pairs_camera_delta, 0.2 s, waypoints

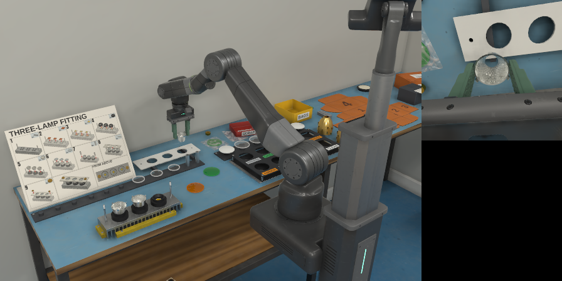R -129 -27 1994, 1 89 46, -85 24 -46, 50. Base. Camera 975, -1 -89 -46

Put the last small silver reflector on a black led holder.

position x=-26 y=+47 z=-105 rotation rx=+0.0 ry=+2.9 rz=+1.5 grip=-2 | base forward=+0 left=+0 turn_left=-0.1
